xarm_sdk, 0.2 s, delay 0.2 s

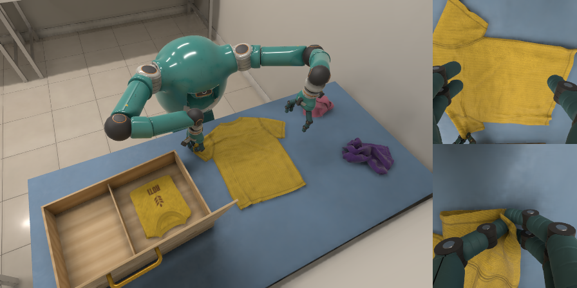R 338 -116 25, 0 -1 -100, -89 -47 1, 0, tips 0 -4 142, 12 8 145, -12 6 144. L 490 293 238, -2 -1 -100, 100 -1 -2, 98, tips 0 58 146, 12 -57 147, -12 -57 147. Base. Camera 969 -350 1030, -50 28 -82, 41 91 5
right.set_servo_cartesian([337.6, -116.0, 25.4, 179.6, -0.2, -62.3])
right.set_gripper_position(0)
right.move_thumb(0.0, -4.4, 141.6)
right.move_index(11.5, 7.6, 145.0)
right.move_middle(-11.5, 6.2, 144.0)
left.set_servo_cartesian([489.9, 293.2, 237.7, -179.1, 0.5, 89.5])
left.set_gripper_position(661)
left.move_thumb(0.0, 58.4, 146.0)
left.move_index(11.5, -56.8, 146.9)
left.move_middle(-11.5, -56.9, 146.9)
base.move(0.0, 0.0, 0.0)

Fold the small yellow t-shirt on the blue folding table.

right.set_servo_cartesian([332.8, -83.7, 25.1, 179.6, -0.2, -60.6])
right.move_thumb(0.0, 15.3, 129.6)
right.move_index(11.5, -11.3, 135.6)
right.move_middle(-11.5, -10.6, 135.1)
left.set_servo_cartesian([489.9, 292.8, 237.8, -179.1, 0.5, 89.5])
left.set_gripper_position(665)
left.move_thumb(0.0, 58.6, 146.0)
left.move_index(11.5, -57.2, 146.9)
left.move_middle(-11.5, -57.3, 146.8)
base.move(8.1, -22.4, -1.5)
